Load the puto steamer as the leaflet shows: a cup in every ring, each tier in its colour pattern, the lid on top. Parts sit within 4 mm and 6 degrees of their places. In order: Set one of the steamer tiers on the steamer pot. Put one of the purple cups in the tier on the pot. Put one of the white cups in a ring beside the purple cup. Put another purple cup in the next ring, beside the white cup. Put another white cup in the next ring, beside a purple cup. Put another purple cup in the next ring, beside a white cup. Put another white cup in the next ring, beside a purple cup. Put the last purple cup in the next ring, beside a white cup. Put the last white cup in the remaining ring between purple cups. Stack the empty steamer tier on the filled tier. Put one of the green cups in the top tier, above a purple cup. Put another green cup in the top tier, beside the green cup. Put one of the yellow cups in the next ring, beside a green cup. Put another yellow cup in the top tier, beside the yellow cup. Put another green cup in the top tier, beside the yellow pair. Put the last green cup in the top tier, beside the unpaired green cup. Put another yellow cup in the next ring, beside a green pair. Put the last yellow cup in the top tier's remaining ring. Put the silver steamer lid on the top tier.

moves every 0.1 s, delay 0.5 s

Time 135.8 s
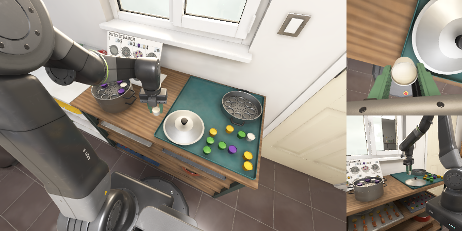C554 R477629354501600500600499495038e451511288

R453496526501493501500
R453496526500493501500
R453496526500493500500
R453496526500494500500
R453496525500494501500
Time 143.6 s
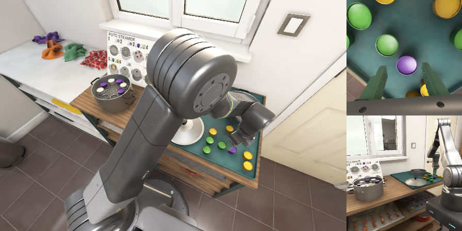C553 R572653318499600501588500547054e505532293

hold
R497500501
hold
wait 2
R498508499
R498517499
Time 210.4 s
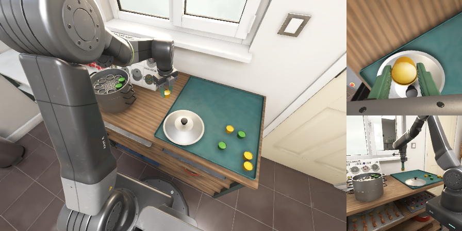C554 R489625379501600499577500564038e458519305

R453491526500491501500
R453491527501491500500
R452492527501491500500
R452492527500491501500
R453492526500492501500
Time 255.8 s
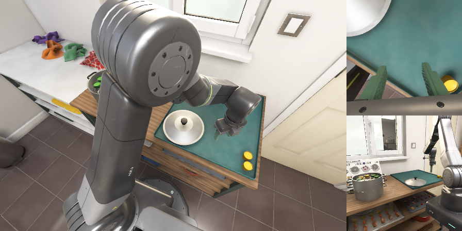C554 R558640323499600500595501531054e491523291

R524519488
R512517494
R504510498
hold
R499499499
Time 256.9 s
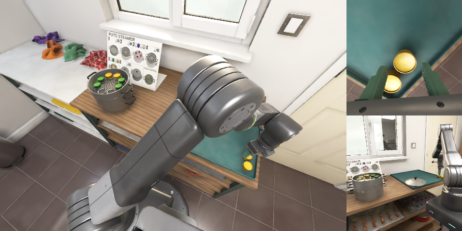C553 R589654308500600500595500531054e517540290

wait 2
R499508500501500500500
R500516500
R500518500
R499515500
R499508500
hold
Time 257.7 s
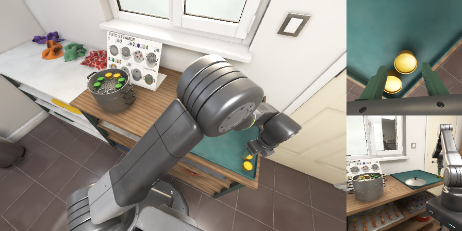C553 R589654309500600500595500531054e516540290

hold
R499499499500500500480
hold
hold
hold
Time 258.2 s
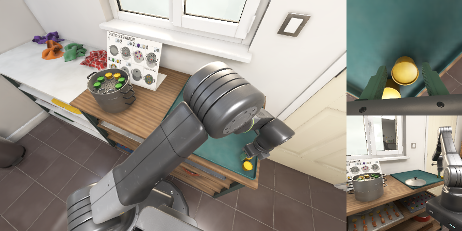C554 R589662309500600500595500531054e519544291

hold
hold
hold
R499499500500500500495
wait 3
R498486499
R498471500
R494457502
R488451504
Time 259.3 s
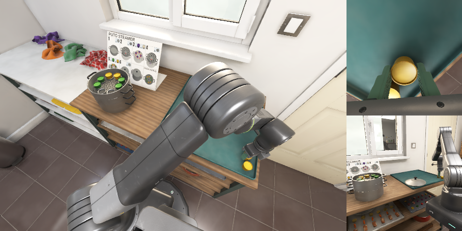C553 R589662309500600500595500531038e520544291

R478451508500499500500
R469457512500497500500
R460467516500496500500
R454478520500495500500
R451486521500494501500
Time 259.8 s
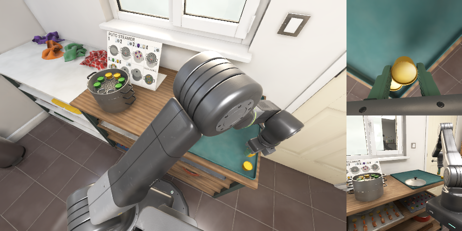C553 R587648309500600501595500531038e515538289

R450491521500494501500
R449494522500493500500
R448494522500493500500
R448494522500493501500
R449494521500493501500
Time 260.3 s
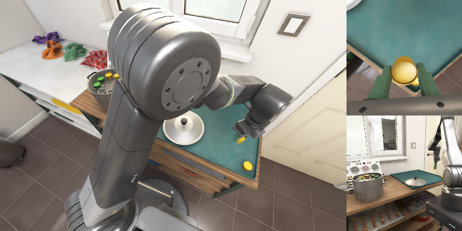C553 R568630318501600500593499537038e496524287

R449494521500493500500
R448494521501494500500
R448494522501494501500
R449494522500493501500
R449494522500493500500
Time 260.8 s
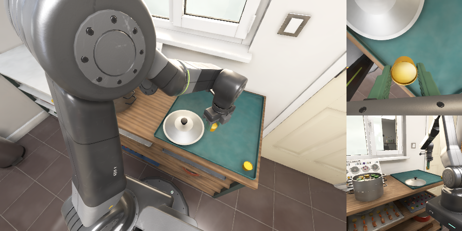C554 R540627330500600500587500549038e479516287

R449494522500493500500
R449494522500493501500
R449494522501493501500
R449494522501493501500
R449494522500493501500
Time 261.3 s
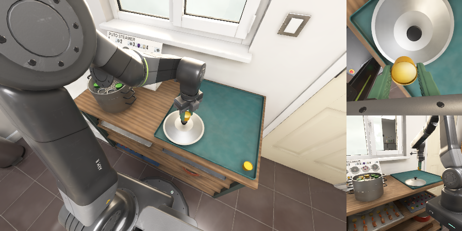C554 R512624343500600500580500560038e464511286

R449494522500494500500
R449494522500494500500
R449494522500493501500
R449495522500493501500
R449494522501493501500
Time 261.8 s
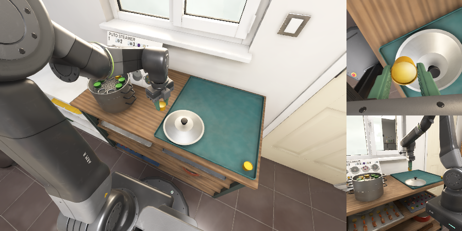C554 R484621355500600500571500570038e454510285

R449494523501493501500
R449494522500493501500
R449495522500493500500
R449494522500494500500
R449494522500494501500
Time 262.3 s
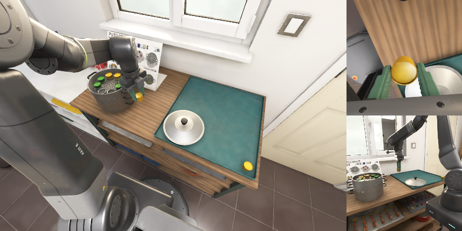C554 R456618367500600500562500579038e445511288

R450495522501494501500
R450497521501496500500
R453501520500497500500
R458507518500498501500
R471512512
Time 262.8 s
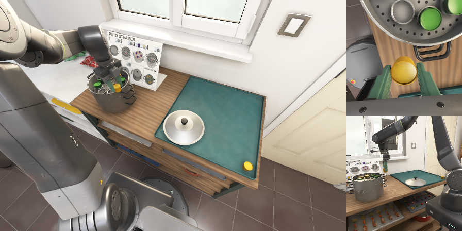C554 R428615379501600500551500586038e435514296

R485514506
R495508502
R499502500
hold
hold
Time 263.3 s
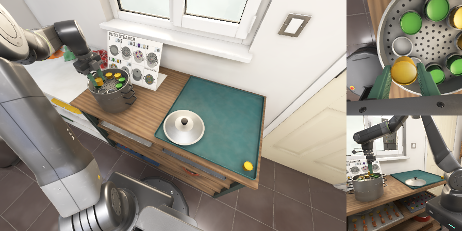C554 R403617390500600500545500589038e423522306

hold
R501499498
R502499498
R502499498
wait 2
R501512498
R502524498
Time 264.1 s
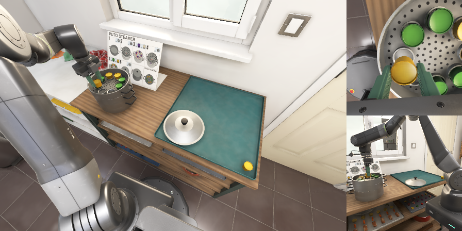C554 R400620392500600500546500589038e421524309

R501526499
R501521499
R500513498
R500505498500500500511
hold
